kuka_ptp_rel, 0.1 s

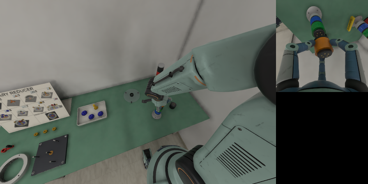R joints -17 2 140 -48 37 92, 315 -8 210, 18 -37 -91, 79 -50 36, 45, tips 0 -29 145, 28 16 146, -27 15 145. Torso joints 286. Base. Camera 44 198 748, 58 -10 -81, -17 -99 0

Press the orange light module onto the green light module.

PTP_REL {A1 0.44, A2 1.29, A3 0.47, A4 -1.35, A5 -1.89, A6 1.63}
GRIP(30.0)
